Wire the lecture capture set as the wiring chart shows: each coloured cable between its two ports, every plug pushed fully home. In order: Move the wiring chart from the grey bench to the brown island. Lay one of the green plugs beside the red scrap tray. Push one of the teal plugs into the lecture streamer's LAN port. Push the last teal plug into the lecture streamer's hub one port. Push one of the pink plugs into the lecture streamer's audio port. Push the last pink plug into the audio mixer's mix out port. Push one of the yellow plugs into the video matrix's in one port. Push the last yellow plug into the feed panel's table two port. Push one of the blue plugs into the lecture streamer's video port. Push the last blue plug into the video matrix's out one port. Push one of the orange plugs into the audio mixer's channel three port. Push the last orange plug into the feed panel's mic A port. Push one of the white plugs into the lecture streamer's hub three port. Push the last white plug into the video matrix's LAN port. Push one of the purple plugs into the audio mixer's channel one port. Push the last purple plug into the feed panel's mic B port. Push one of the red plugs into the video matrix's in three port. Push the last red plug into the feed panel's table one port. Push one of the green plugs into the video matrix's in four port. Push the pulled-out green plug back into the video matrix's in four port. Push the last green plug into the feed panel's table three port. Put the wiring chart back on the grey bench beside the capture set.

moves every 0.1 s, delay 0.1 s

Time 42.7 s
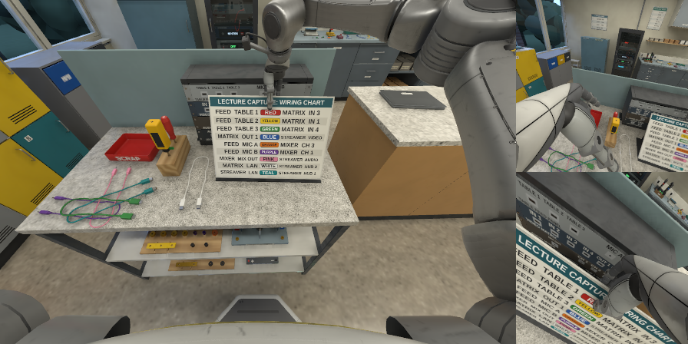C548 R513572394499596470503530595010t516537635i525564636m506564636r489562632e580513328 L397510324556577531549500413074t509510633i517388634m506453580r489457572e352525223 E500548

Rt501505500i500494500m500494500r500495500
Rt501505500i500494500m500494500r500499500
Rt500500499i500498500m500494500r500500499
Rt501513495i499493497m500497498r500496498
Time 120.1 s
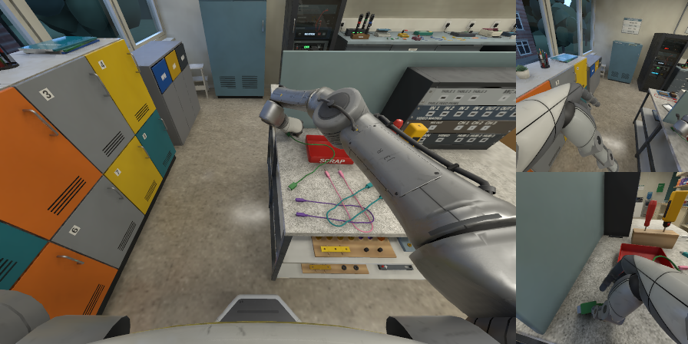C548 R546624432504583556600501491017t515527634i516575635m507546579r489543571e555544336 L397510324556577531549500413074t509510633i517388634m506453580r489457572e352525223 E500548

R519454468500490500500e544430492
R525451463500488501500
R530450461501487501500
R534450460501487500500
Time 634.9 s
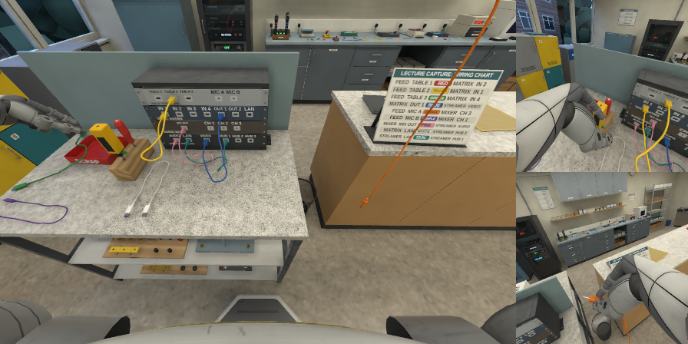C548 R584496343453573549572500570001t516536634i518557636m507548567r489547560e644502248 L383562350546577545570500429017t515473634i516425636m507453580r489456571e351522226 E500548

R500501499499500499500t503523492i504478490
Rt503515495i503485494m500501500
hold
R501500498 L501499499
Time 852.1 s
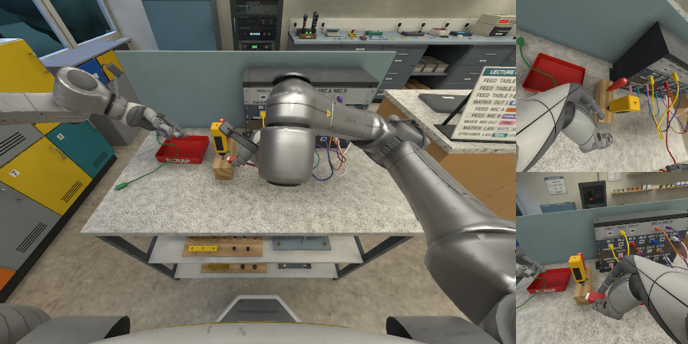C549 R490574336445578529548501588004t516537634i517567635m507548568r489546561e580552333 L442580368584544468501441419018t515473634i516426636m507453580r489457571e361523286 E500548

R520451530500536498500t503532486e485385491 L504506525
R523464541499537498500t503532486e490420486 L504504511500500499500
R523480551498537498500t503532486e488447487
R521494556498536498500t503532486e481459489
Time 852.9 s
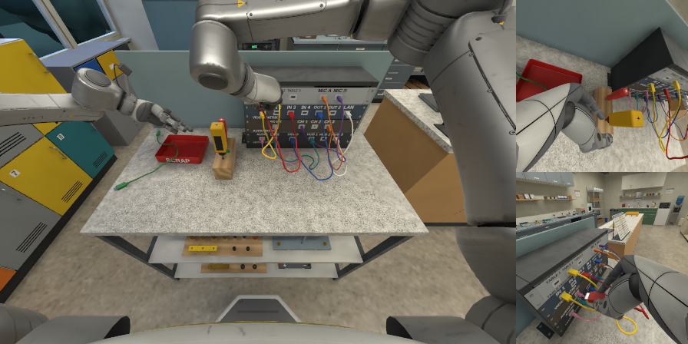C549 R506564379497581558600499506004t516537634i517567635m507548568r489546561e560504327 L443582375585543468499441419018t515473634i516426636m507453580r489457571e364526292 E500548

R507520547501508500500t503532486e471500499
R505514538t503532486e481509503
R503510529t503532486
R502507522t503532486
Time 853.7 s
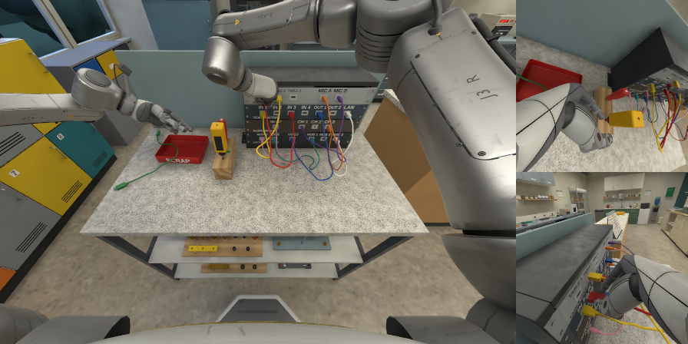C549 R508572400501581559600499499004t516537634i519567635m507548568r489546560e551508328 L443582374585543468499441419018t515473634i516426636m507453580r489457571e364526291 E500548

Rt501514496i500487496
Rt501514495i496487495
Rt502515495
Rt502515495m500500501
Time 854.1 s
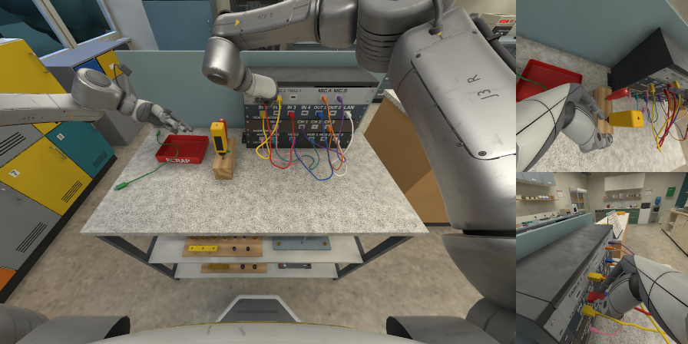C549 R508572400501581559600499499005t516537634i517568635m507549567r489547560e551508328 L443582374585543468499441419018t515473634i516426636m507453580r489457571e364526291 E500548

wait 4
L501499499
hold
hold
hold
R501499499
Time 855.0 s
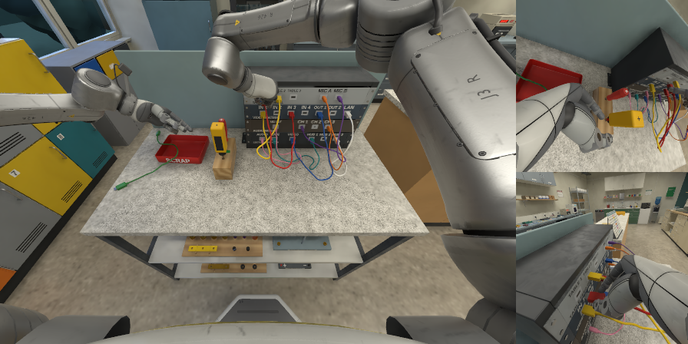C549 R508572400501581559600499499005t516537634i517568635m507549568r489547560e551508328 L443582374585543468499441419018t515473634i516426636m507453580r489457571e364526291 E500548

R501499501500502501500
R500499503501503502500
R499500504502504502500
R500500503503505502500
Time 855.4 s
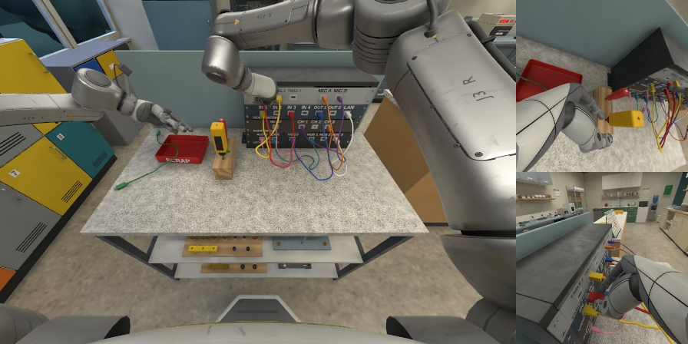C549 R508572401502580560600501496005t516537634i517568635m507549568r489547560e550509328 L443582374585543468499441419018t515473634i516426636m507453580r489457571e364526292 E500548

R501499503502505501500
R501499504502503501500
R501499505
R501500504
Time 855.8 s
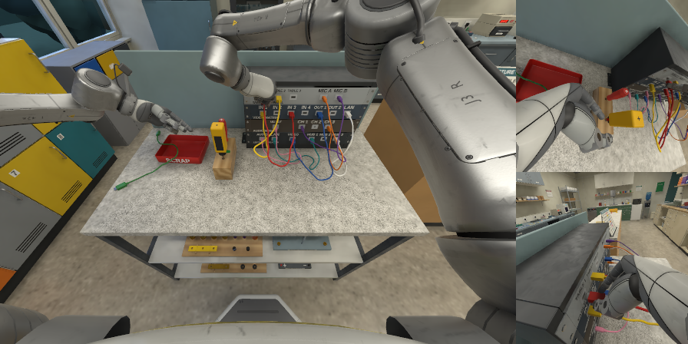C549 R508572404504578562600503491005t516537634i517568635m507549568r489547560e548510328 L443582374585543468499441419018t515473634i516426636m507453580r489457571e364526291 E500548

R501499502
Rt502516495i502485495r500499500
Rt503519494i503482494
Rt503522492i503479492
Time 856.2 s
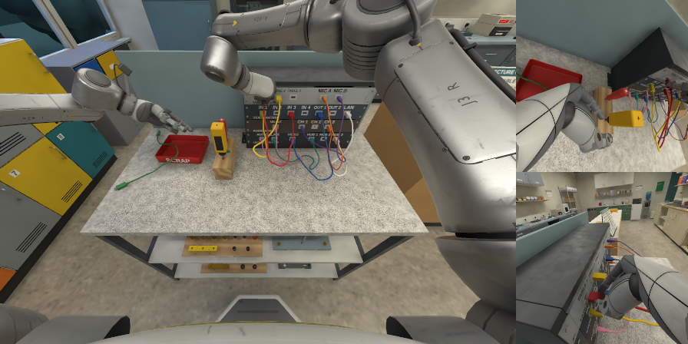C549 R507572405504578562600503491005t516537634i517568635m507549568r489547560e547511329 L443582375585543468499441419018t515473634i516426636m507453580r489457571e364526292 E500548

Rt504527489i504474489
R501499502t504529488i505471488
R502498503t504531487i505470487
R502499504t504531487i506470487
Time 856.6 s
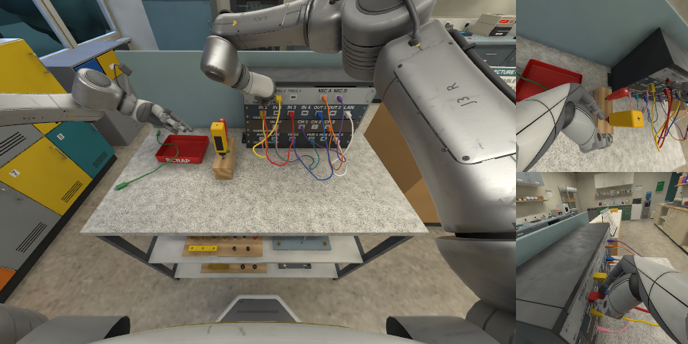C548 R507572405504578562600503491004t516538634i517567635m507549568r489546560e547511329 L443582375585543468499441419018t515473634i516426636m507453580r489457571e364526292 E500548

R502500506t504531487
R501501507t504530487
R502500507t504531487
R502502507t504531487
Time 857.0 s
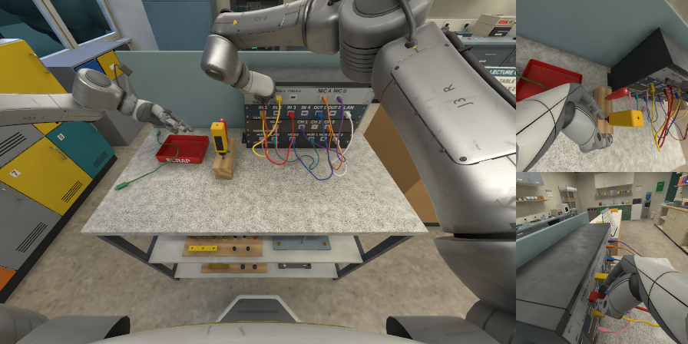C548 R507571407504579562600503491004t516538634i517567635m507549568r489546560e546512330 L443582375585543468499441419018t515473634i516426636m507453580r489457571e364526293 E500548

R503503507t504531487
R502502507t504531487
R501498504t504531487
R502499503t504530487
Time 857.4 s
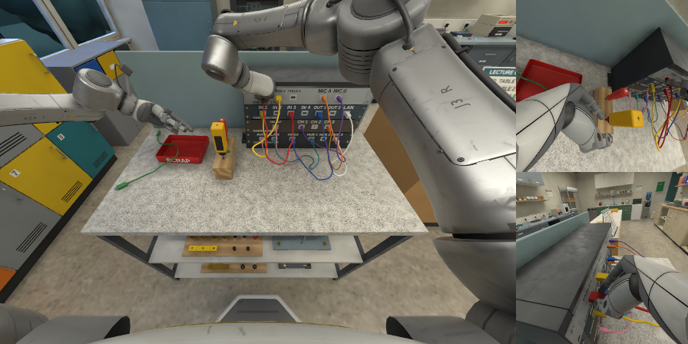C548 R507572407504579562600503491004t516538634i517567635m507549568r489546560e546512330 L443582375584543468499441419018t515473634i516426636m507453580r489457571e364526293 E500548

R503501503t504530487
Rt504530487
Rt504530487
R502500504t504530487
Rt504530487
Rt504530487
Rt504530487
R502500503t503523491i504477491 L500497500
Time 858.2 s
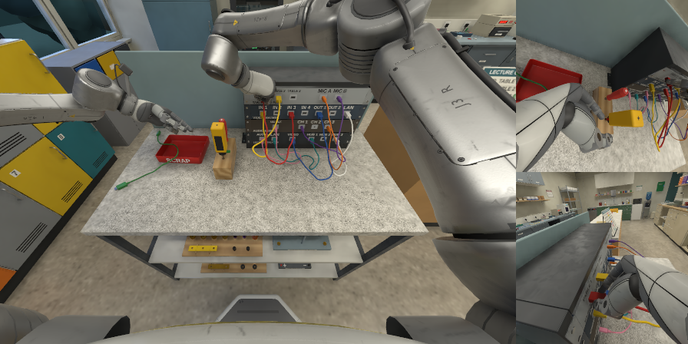C548 R508572408504579562600503491004t516538634i517567635m507549568r489546560e546512330 L443582375585543468499441419018t515473634i516426636m507453580r489457571e364526293 E500548

R502500502t501508498i501492498 L496483497501500501500
R501500500t500499500i500501500 L490467493502498501500
L481454487507495504500
R502497498t500499500 L473447481513491507500
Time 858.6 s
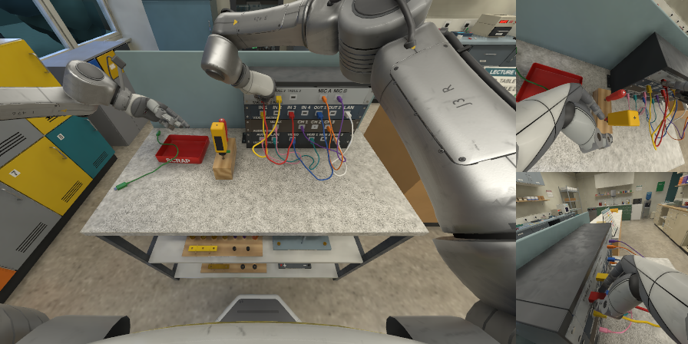C549 R507572407504578562600503491007t516536634i516569635m507549568r489546560e546512329 L439573373585544471501443418018t515473634i516426636m507453580r489457571e361521285 E500548

R505485487i500500499 L467444476515489509500
R511470474500498500500t500498500i500502500 L465444473515488510500
R524461465500492500500t499493499i500506500m500498503r500499503 L465446473515488511500
R537460462500486500500t499492500i500506501m500499503r500499505 L465447474514487513500
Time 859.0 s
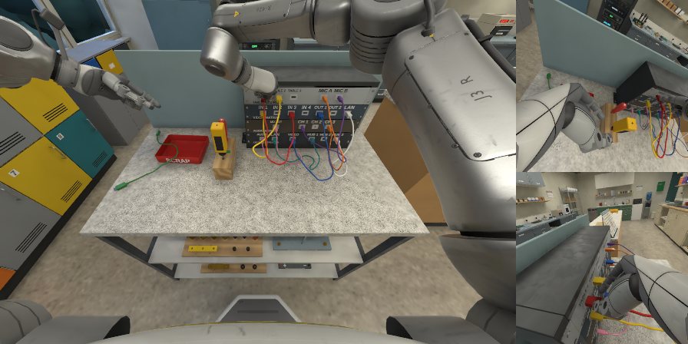C549 R509566402503578562600503492008t516535635i516570634m507549568r489546560e551506327 L427555366582557492519461410018t515473634i516426636m507453580r489457571e356516265 E500548

R548463463500483500500i500503501m500498508r500499506 L465448475512487514500
R554466465500483500500m499499508r500499506 L466450475511486514500
R558469467499483499500i500499500m499499508r500499506 L466453477510486514500
R559471468499483499500r500499505 L468456478508487514500
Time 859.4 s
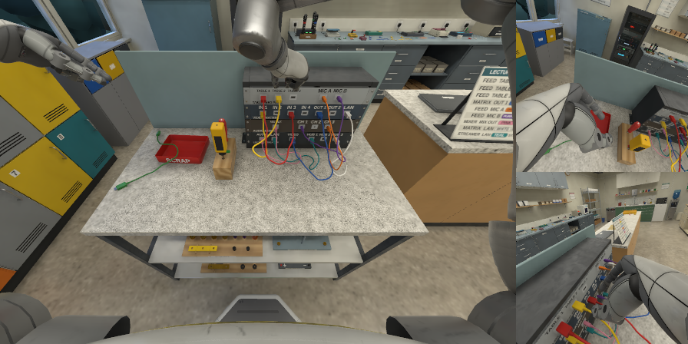C548 R528549386487577562598502517017t515527634i516575636m507546577r489545567e587489312 L409532356567571523545487412018t515473634i516426636m507453580r489457571e352516243 E500548

R560473469499483500500r500499503 L472462482505491511500
R562474470500483500500m500501501 L478469485503495507500
R563476471500483500500e575511437 L488482491501498503500
R562476471500482500500 L496493497
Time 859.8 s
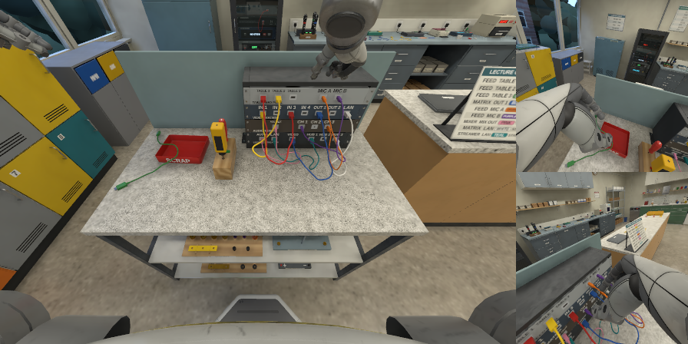C548 R552538374473577558591502541017t515527634i517575635m507547580r489543571e620490289 L397517350554576536556500417018t515473634i516426636m507453580r489457571e351517239 E500548

R562476472500482500500
R563477472500483500500
R563478473500483500500
R562478473501482500500
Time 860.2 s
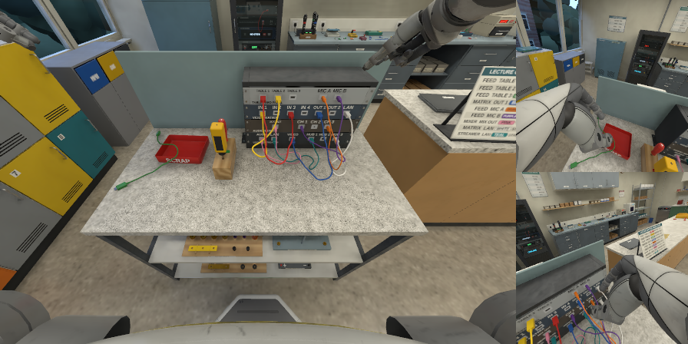C548 R577529361459577549578501563018t515527634i517575635m507547580r489543571e643503259 L396517350554576536556500417018t515473634i516426636m507453580r489457571e351517239 E500548

R559478474501483500500
R555480476501485500500
R548483480500489500500
R538486484500493500500
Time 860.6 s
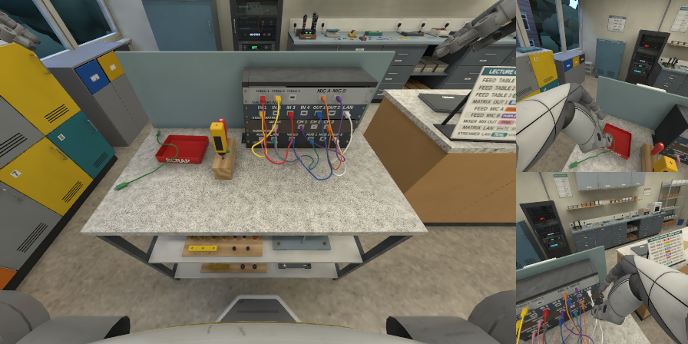C548 R597521352450577541563500577018t515527634i517575635m507547580r489543571e649514242 L396517351554576536556500417018t515473634i516426636m507453580r489457571e351517239 E500548

R521492490
R507497495
R500499499500500500500
hold
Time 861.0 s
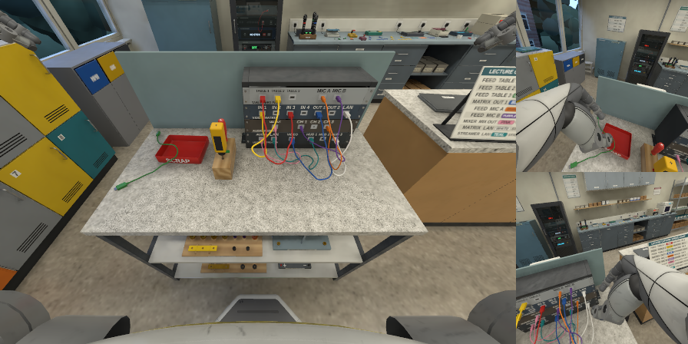C548 R608518347447576537558501581018t515527634i517575635m507547580r489543571e650517235 L396517351554576536556500417018t515473634i516426636m507453580r489457571e351517240 E500548

R500499499
hold
R500499498
R499499498 L500499498
hold
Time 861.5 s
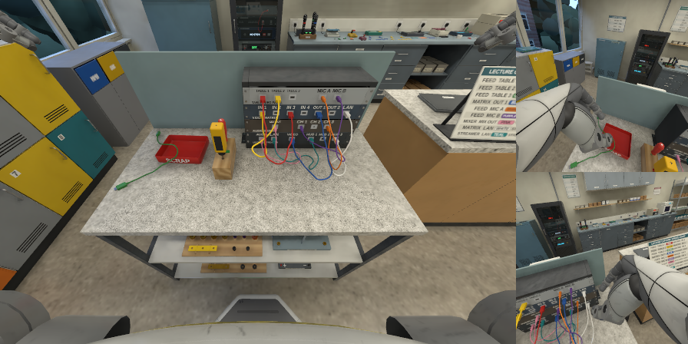C548 R608517348447576537558501581018t515527634i517575635m507547580r489543571e650517235 L396517351554576536556500417018t515473634i516426636m507453580r489457571e351517239 E500548

hold
hold
B500502500
B499507499
B499514498
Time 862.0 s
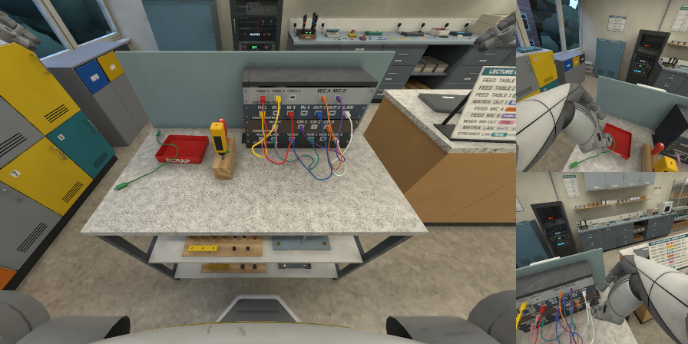C548 R607518347447576537558501581018t515527634i517575635m507547580r489543571e650517235 L396517351554576536556500417018t515473634i516426636m507453580r489457571e351517239 E500548

B498521497
B497529496
B496536496
B496543495
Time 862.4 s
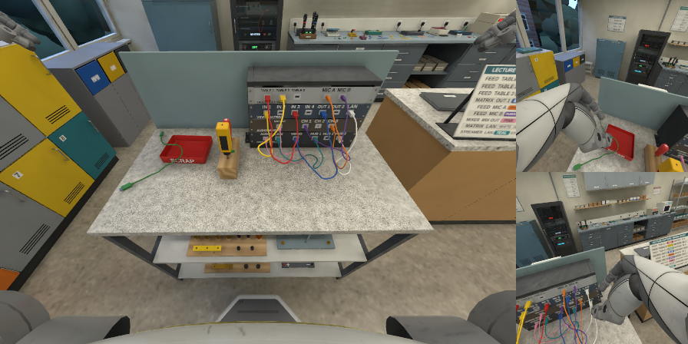C548 R607518347447576537558501581018t515527634i517575635m507547580r489543571e647517235 L396517350553577536556500417018t515473634i516426636m507453580r489457571e348517239 E500548

B495549494
B495554493
B495559492
B494564491
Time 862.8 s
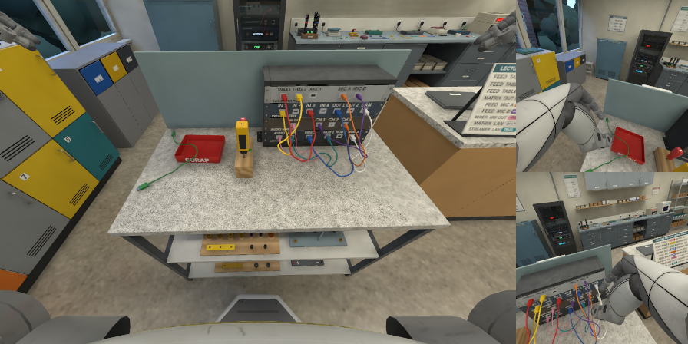C548 R607517347447576537558501581018t515527634i517575635m507547580r489543571e647517235 L396517350553576536556500417018t515473634i516426636m507453580r489457571e348517240 E500548

B493568491
B493571491
B493573491
B493575490
